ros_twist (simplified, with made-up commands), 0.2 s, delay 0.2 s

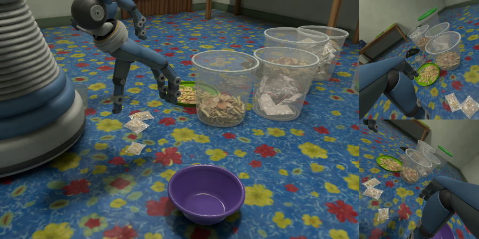R 361 -475 267, 0 0 -100, 100 0 0, 143, tips 26 -10 198, 37 158 200, 7 160 200, -22 160 194. L 504 -57 349, 0 0 -100, -100 0 0, 154, tips 26 17 196, 37 -167 199, 7 -168 200, -22 -169 194. Camera -36 -1237 679, 50 71 -49, 82 -57 1

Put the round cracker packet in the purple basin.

right_twist: {linear: {x: 0.065, y: 0.179, z: -0.130}, angular: {x: 0.00, y: 0.01, z: 0.12}}
right_gripper: {position: 0.107}
right_thumb: {thumb_x: 0.001, thumb_y: 0.049, thumb_z: 0.002}
right_index: {index_x: 0.000, index_y: -0.036, index_z: 0.002}
right_middle: {middle_x: 0.000, middle_y: -0.035, middle_z: 0.000}
right_ring: {ring_x: 0.000, ring_y: -0.035, ring_z: 0.000}
left_twist: {linear: {x: 0.004, y: 0.109, z: 0.079}, angular: {x: 0.00, y: 0.00, z: 0.00}}
left_gripper: {position: 0.154}
left_thumb: {thumb_x: 0.000, thumb_y: 0.000, thumb_z: 0.000}
left_index: {index_x: 0.000, index_y: 0.000, index_z: 0.000}
left_middle: {middle_x: 0.000, middle_y: 0.000, middle_z: 0.000}
left_ring: {ring_x: 0.000, ring_y: 0.000, ring_z: 0.000}
